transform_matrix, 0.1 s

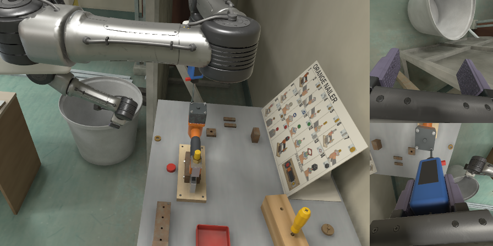R 428 -1 420, 0 0 -100, -99 -16 0, 42. L 161 236 -11, -25 65 -72, 38 75 54, 94. Base. Camera 236 -800 891, 16 72 -67, 99 -14 8
right matrix: 0.158 -0.987 0.003 0.428 -0.987 -0.158 0.003 -0.001 -0.003 -0.004 -1.000 0.420; gripper: 0.042
left matrix: -0.893 0.376 -0.246 0.161 0.138 0.751 0.646 0.236 0.428 0.543 -0.723 -0.011; gripper: 0.094
base: 0.000 0.000 0.000

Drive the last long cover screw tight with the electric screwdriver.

right matrix: 0.159 -0.987 0.003 0.429 -0.987 -0.159 0.003 -0.001 -0.003 -0.003 -1.000 0.432; gripper: 0.032
left matrix: -0.893 0.376 -0.246 0.161 0.138 0.751 0.646 0.236 0.428 0.543 -0.722 -0.011
